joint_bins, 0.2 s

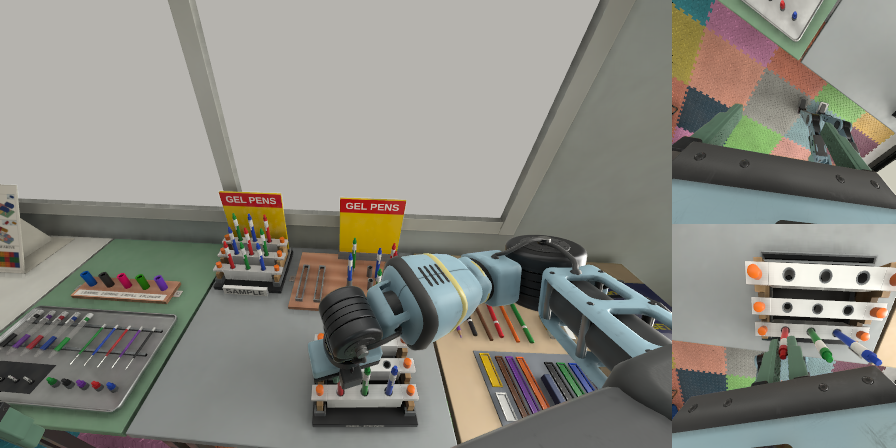R joints 83 32 -92 126 -117 89 -86, 334 -95 133, 12 1 -99, -1 -100 -1, 11. L joints 108 83 -98 128 -91 88 -135, 327 382 237, 1 0 -100, 0 -100 0, 110. Torso joints 501. Base. Head -16 36. Camera 119 -24 648, 78 -22 -59, -27 -96 0

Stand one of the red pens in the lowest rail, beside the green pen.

128 128 128 128 128 128 128 51 128 128 128 128 128 128 128 255 128 128 128 128 128 128
